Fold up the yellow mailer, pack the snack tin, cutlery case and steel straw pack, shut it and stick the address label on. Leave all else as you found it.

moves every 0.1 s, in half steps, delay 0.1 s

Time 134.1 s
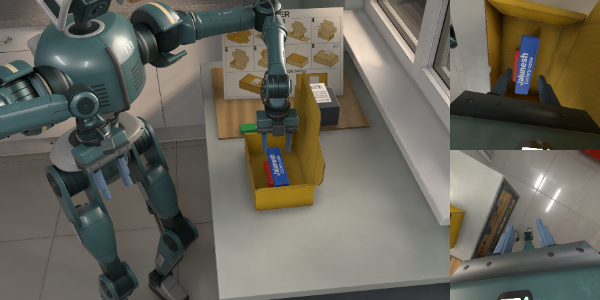C540 R429692451519597482430500429044e350638432 L522733533500600499600500499053e519666605

L464496604502574501500
L463518613502576501500
L466524617501578503500
L478522615499578502500
L495520615500578500500
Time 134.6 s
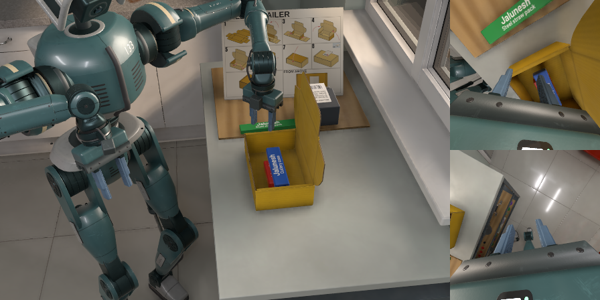C540 R430692451519597482430500429044e350638432 L514734561500600499577500436051e506667632

L520518612500580500500e410506577
L541522599500578500500e426510554
L540540570500566500500
L524554535503550499500
L510542515503530499500
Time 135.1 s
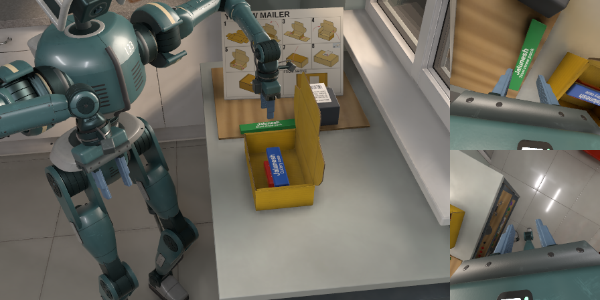C540 R430692451519597482430500429044e350638432 L521743586500600499519499402051e486669650

L502518504
hold
L501502498
L501500498
hold
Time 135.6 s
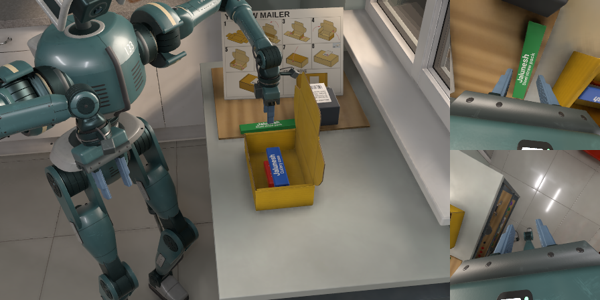C540 R430692451519597482430500429044e350638432 L521746586500600500514500401051e487668650

L500502500
L501512498
L501522498
L501530498
L501532498
L500530500
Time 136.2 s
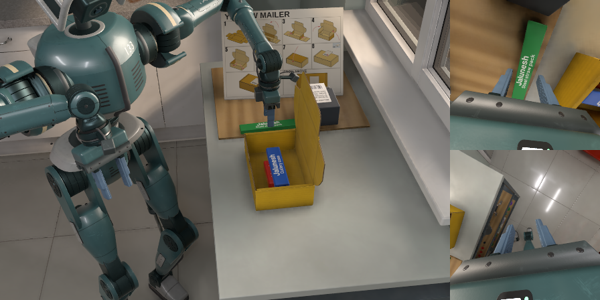C540 R430692451519597482430500429044e350638432 L521751586500600500514500401051e490668648

L500526500
L500518500
L500510500
hold
hold
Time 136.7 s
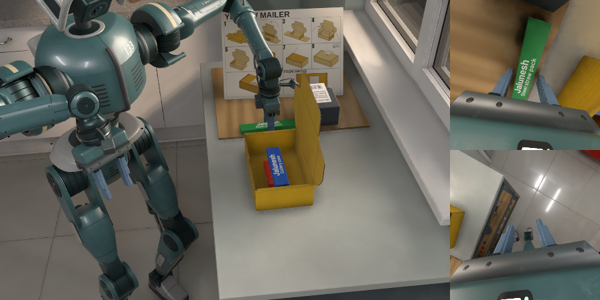C540 R430692451519597482430500429044e350638432 L521756586500600500514500401051e491668647

L500500500500500500497
hold
L500500500500500500497
hold
L500500500500500500497
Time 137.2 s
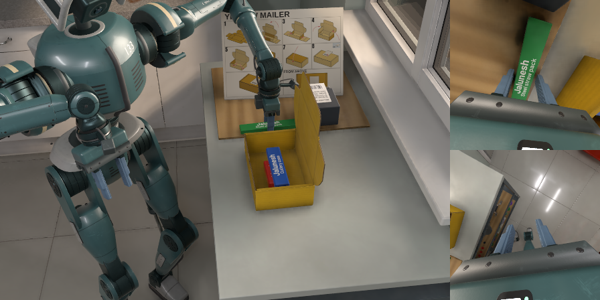C540 R430692451519597482430500429044e350638432 L521756586500600500514500401045e491668647

hold
L500500500500500500497
hold
L500500500500502500497
hold
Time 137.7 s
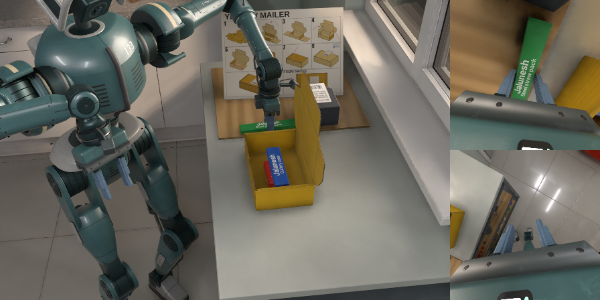C540 R430692451519597482430500429044e350638432 L521756586500600500514500401039e491668647

L500500500500500500497
hold
L500500500500500500497
hold
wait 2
L500464500500496500500
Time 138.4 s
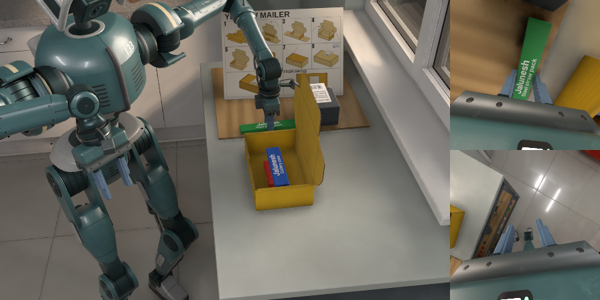C540 R430692451519597482430500429044e350638432 L521756586500600500514500401033e491668647

L496428495500490500500
L484408476500466500500e481506512
L470406452500442500500e504508498
L466418429500428500500e534504474
L465436410502426501500
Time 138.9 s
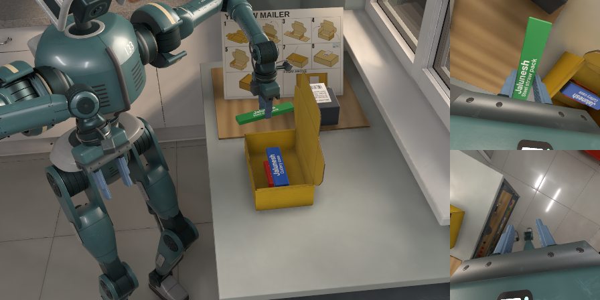C540 R429692451519597482430500429044e350638432 L516734577500600499549499413033e491669647

L483456395502426501500
L504470386500424500500
L524482382500424500500
L532492384500426500500
L536504384500426500500e559486384
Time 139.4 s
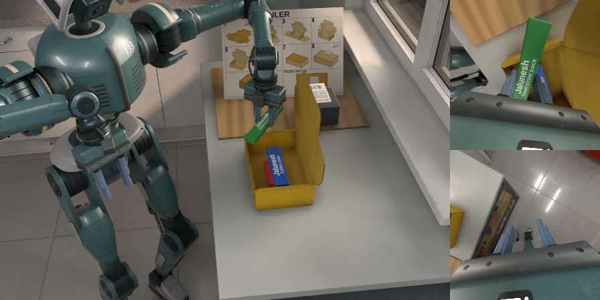C540 R430692451518597482430500429044e350638432 L518727547500600500593500462033e513666622

L536518391498426499500e545490392
L529536420498438499500e528498417
L516548454498454499500e515512451
L509536480498474499500
L504516493498490499500
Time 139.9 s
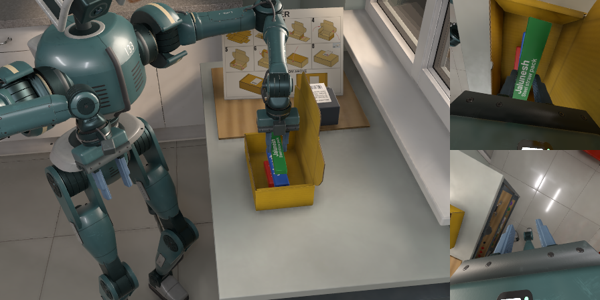C540 R430692451519597482430500429044e350638432 L523734529500600500600500509033e520666604

L501504498
hold
hold
L500524500
L498546499
L498546499
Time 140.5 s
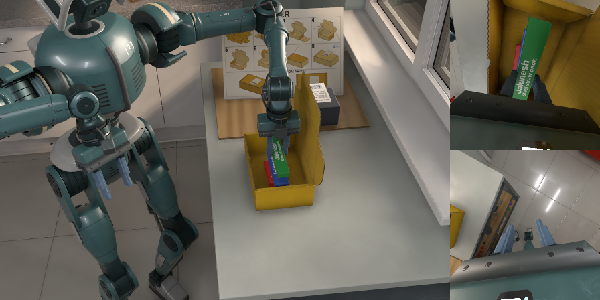C540 R429692451519597482430500429044e350638432 L524737528500600499599500510033e520667602

L498534499
L498520499
L500512500500500500513
hold
hold
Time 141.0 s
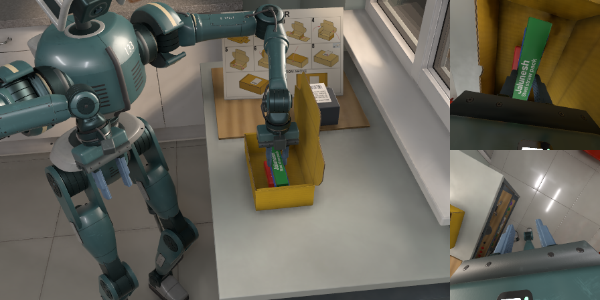C540 R430692451519597482430500429044e350638432 L523745528500600499599500511037e520670601

hold
hold
hold
R495544474500504500500 L498452499500502500500
R489590447500506500500 L499410497501510498497
R485612435500508500500 L497414489503538495500
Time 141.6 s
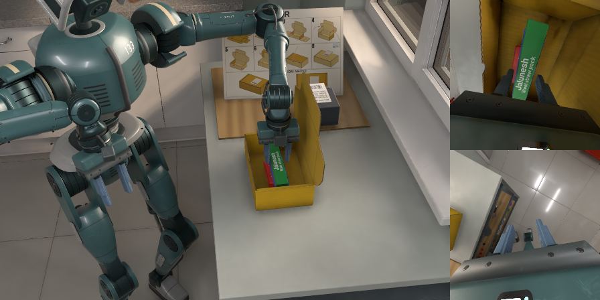C540 R429698448518597481429500430044e349640432 L523739528500600499600500509046e520669601

R487610436500508500500e480548491 L496448484505566491497
R488608437500508500500e488542493 L494468478505582491497e502480478
R488600442498508499500e494538494 L494472475503586490497e501480475
R490564462 L492476470504586489497
R495524485500502500500 L490478466504584489497
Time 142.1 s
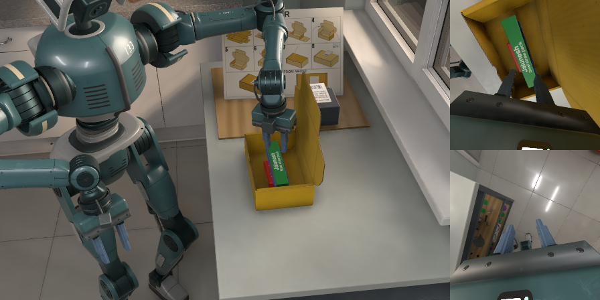C540 R426726432517597480424500435044e345653429 L522726523509600500585493448037e521663598

R501500498 L490480466504584489497
R502498501 L490480466504586489497
L489482463506586490497
L488484461506586490497e502486478
L488486461503584490500e500486477
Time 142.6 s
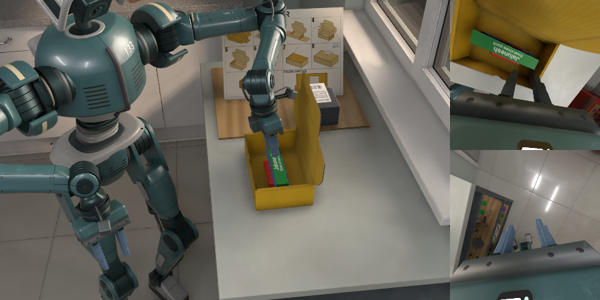C540 R426727431517597480423500436044e345654429 L519721512518598494514491401030e522660590

L487486462503584490500e500488481
L486486461503586490500
L486486461504586489500
L486486461504584489500
L486488464503578490500
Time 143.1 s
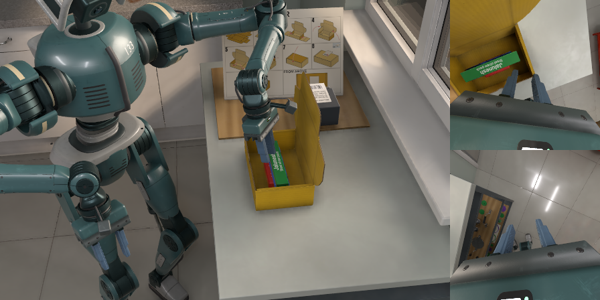C540 R426727431517597480423500436044e345654429 L515717503519597484447496415030e521658586

L493492477503550495500
L496498491501520498500
hold
hold
hold
B501498505
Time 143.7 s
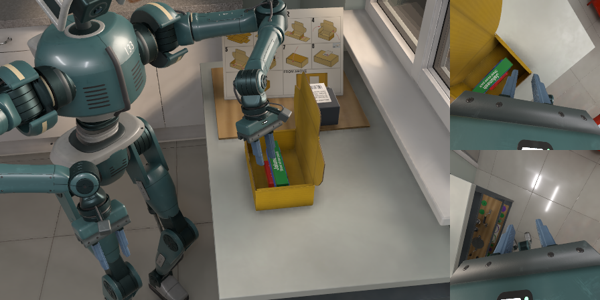C540 R426727431517597480423500436044e345654429 L514716499517596480424499435030e521658583

B502496514
B503493525
B504490534
B505487543
B507485552
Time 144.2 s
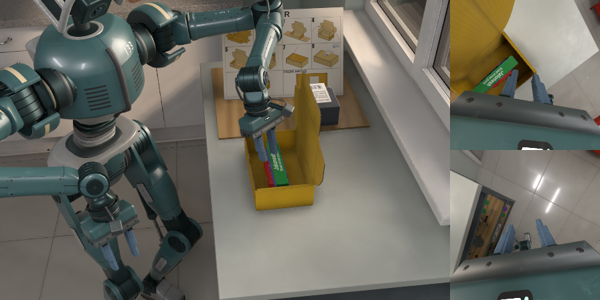C540 R433727430518597481428500431044e352654423 L516716504518597481428499430030e518658589

L500500500 B508483560
B509481567
B510479572
B511478577
B511477580
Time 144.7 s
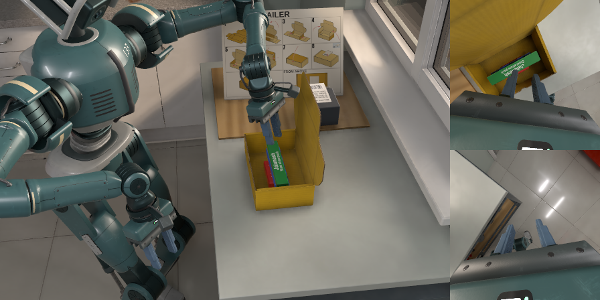C540 R456727432522597486445500416044e380654407 L521716522522596485446499416030e504658606

B511477581
B511477583
B512477582
B511477580
B511478576
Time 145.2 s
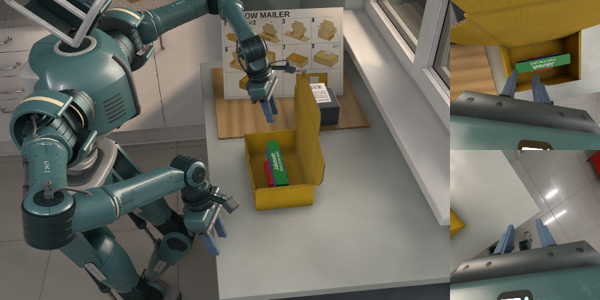C540 R486727442525597493473500404044e420654395 L521716548525596492473499404030e480658622

B510480572
B509481566
B508483561
B507485552
B506487544
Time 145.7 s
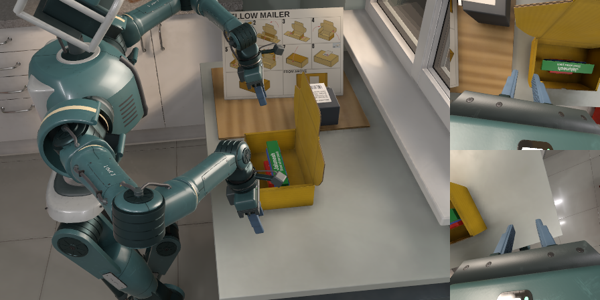C540 R508727458526597499498500400044e457654396 L515716569526597499499499400030e456658630

B504490535
B503493525
B502496515
hold
hold
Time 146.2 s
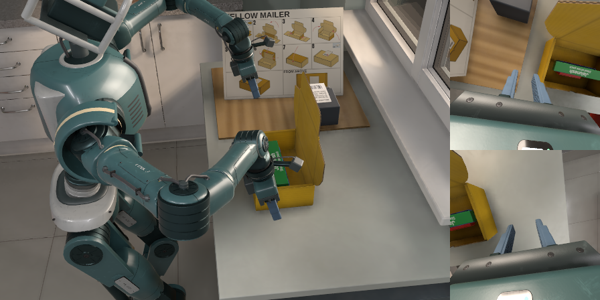C540 R517727467526597503510500401044e474654399 L510716578526597502511499401030e445658632

hold
hold
hold
R514464508508536510494 L511472493485472514500
R528426519514572520500 L523442485469446528500
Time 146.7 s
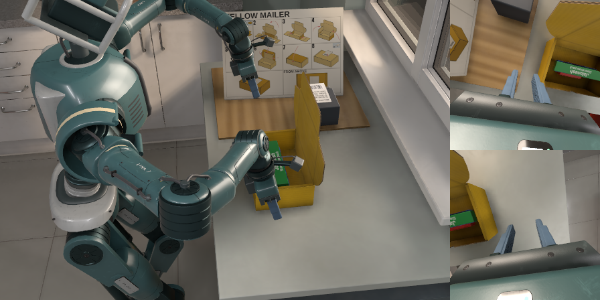C540 R517727467526597503510500400044e473654399 L510716578526597502511499401030e445658632

R538410527518588525494 L530428481462434533500
R543416530518588525500e531460546 L533432480462434533500
R551424535518588525497 L539434477464434534500
R561438543518588525500 L546438474464434534500
R571466549518588525500 L558454469462434533500
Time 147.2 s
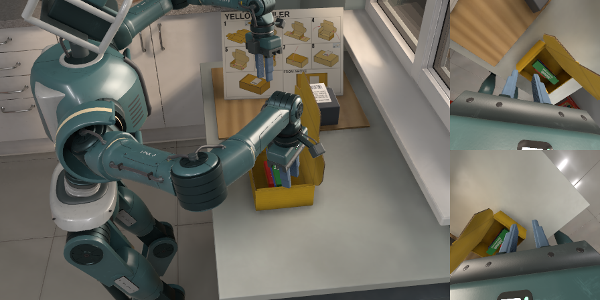C540 R527706474507600505439508421030e481645409 L518699573503598478564481426030e453654625

R579488551516586524500 L566470467462434533500
R575500549516582521500e542504571 L573488464464432534500
R568500542515572518500 L577500464464432534500
R543500525508542510500 L569510469466438531500
R519502511 L559512475469446526500
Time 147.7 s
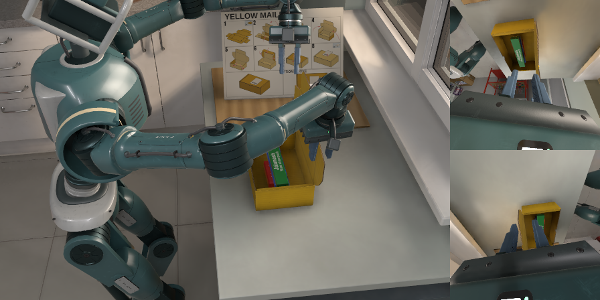C540 R547701487494597521401496489030e492646429 L537692563497581442599495489030e466659609

R503500502500502500500 L539508486480466514500
R501500498 L517504494492486505500
L505502499
hold
hold
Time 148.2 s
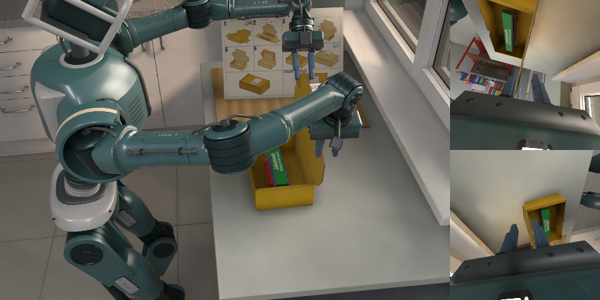C540 R548702488494597522400495492030e493646430 L544694560503573432599505509030e468662606

hold
R501518505 L503498476
R501536510 L505498452
R502542513501498498500 L506498443501500498500
R501534510501498498495 L505500452501498498495
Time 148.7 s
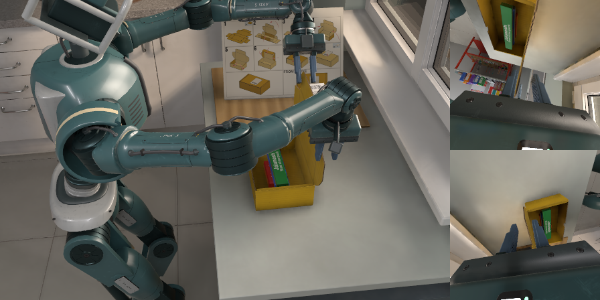C540 R549706489494597522400495491030e493648430 L545694554503574432599504509030e469662605

R499522509 L502500469
R500514507 L501500482500500500495
R501508503500500500495 L501500494500500500495
hold
R500500500500500500496 L500500500500500500496
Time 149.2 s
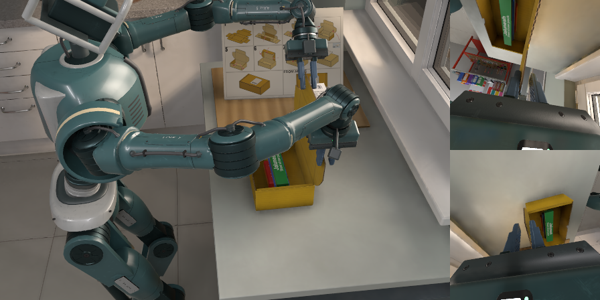C540 R549711491494597522401496491020e494650431 L545694548504574433599504510020e470662602

hold
R500500500500500500495 L500500500500500500495
hold
R500500500500500500497 L500500500500500500497
hold
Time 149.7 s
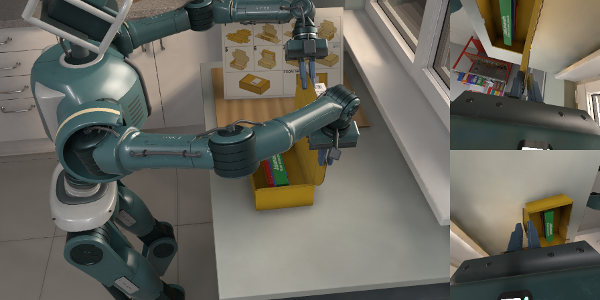C540 R549711491494597522401496491007e494650431 L545694548504574433599504510007e470662602

R500500500500500500497 L500500500500500500497
hold
L502500501
hold
hold
L497502501502498478505e478494545
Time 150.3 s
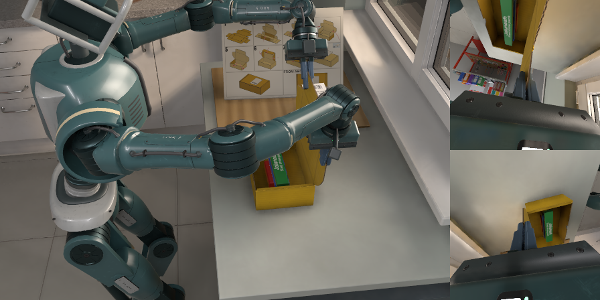C540 R549711491494597522401496491002e494650431 L545694548503574433599504509002e471662602

L491502499503498455500
L486504501505498445500
L486506501505500440500
L488508500505500436500
R500500500 L488510500505500433500
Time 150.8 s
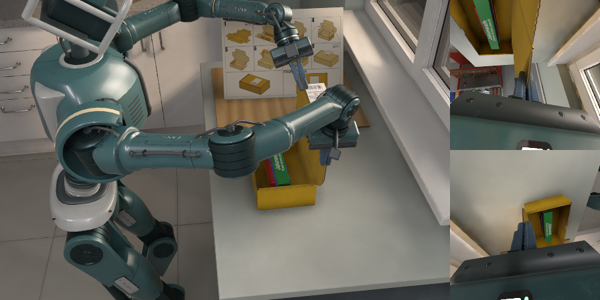C540 R549711491494597522400496491002e494650431 L542694547538567437590458509003e457663622

L488512500505500433500
L491514499505498436500
L491514499505500440500
Re500500500 L492514498504500446500e471544522
L493512496502502450500e474586513
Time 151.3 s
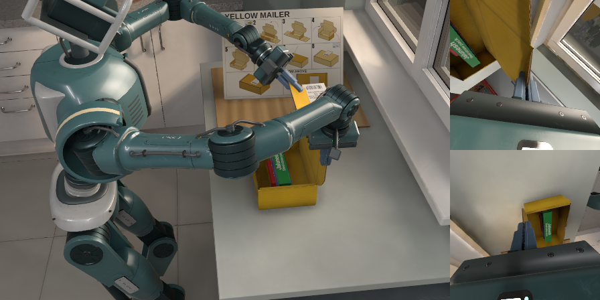C540 R549711491495597522400496491002e494650431 L540696547567543440557418505003e448666631

L494512494502502450500e470618503
L496510495503502448500
L496510495503502444500
L499510495504502438500
L499510495504500435500
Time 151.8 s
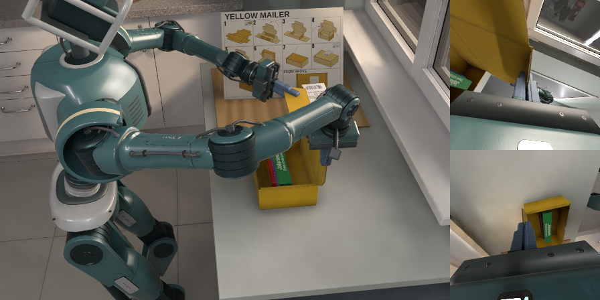C540 R549711491495598521400497491002e494650431 L538700547580506441508400501003e437701629

L501510494505500433500
L500508496504500446500
hold
L500492496498500508500
L502484497493500543500
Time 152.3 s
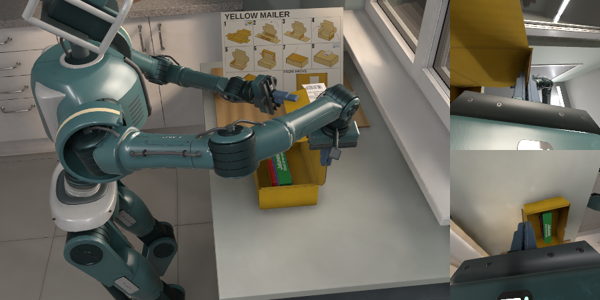C540 R549711491495598521400497491002e494650431 L538703548578482441475403498003e431718619

L502480497493500568528e535418546
L502478497491500578500e547398542
L497480501493500575500e544400531
L490482513494500566500
L471476529496500546500
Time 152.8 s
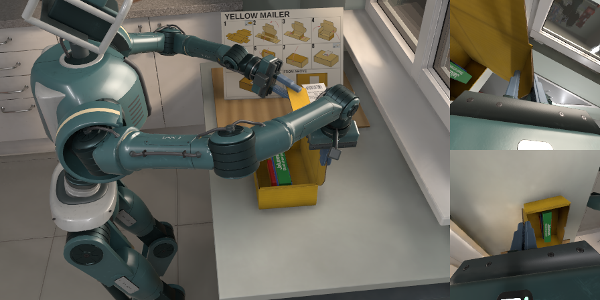C540 R549711491495597522400496491002e494650431 L538697548574530440541409504030e441693630

L447468550499500525500
L447478562507496527500
L477494566515488549500
L510510562523484567500
L531522553525482575500
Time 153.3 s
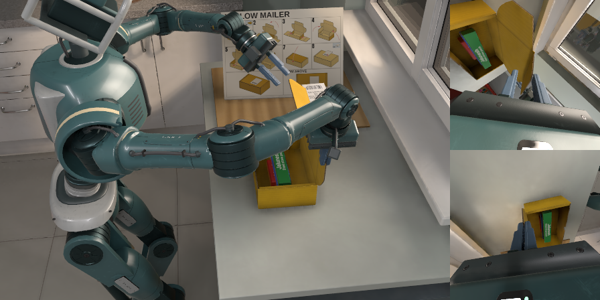C540 R549711491494597522400496491002e494650431 L530693562563557447568427503031e436682636

L538524546525482575500
L538522541524484570500
L534520536522486564500
L528516528519486555500
L522512522517488545500
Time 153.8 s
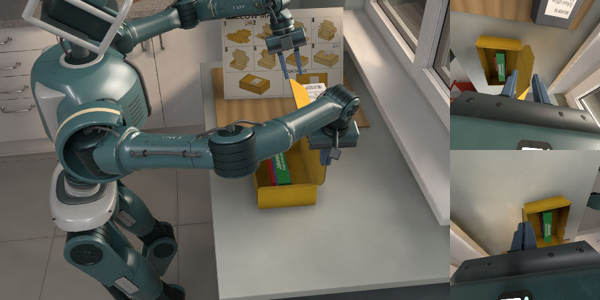C540 R549711491494597522400496491002e494650431 L539699572519593468598481505031e459669620

L518510520516490540500
L515506514509494524500
L509502508
hold
hold
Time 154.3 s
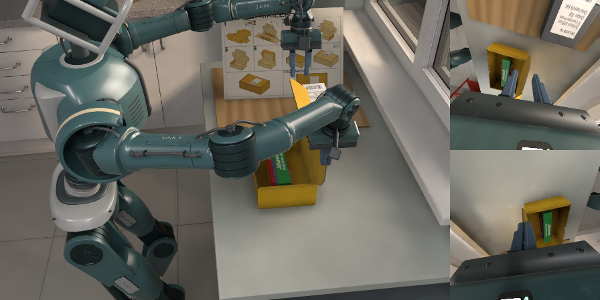C540 R549711491494597522400496491002e494650431 L542700575498597476599504510031e471662602

L502502501
hold
L501504498
L505520496501502498500
L507540492500504496500
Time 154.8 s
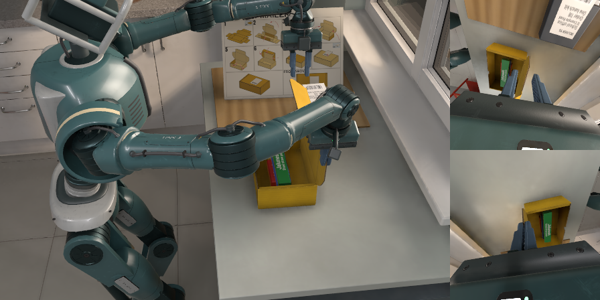C540 R549711491494597522400496491002e494650431 L543701575499597476599504510031e471662602

L508548491501506494500
L509540493501504494495
L506528494500502496500
L504516498
L501506498500500500495
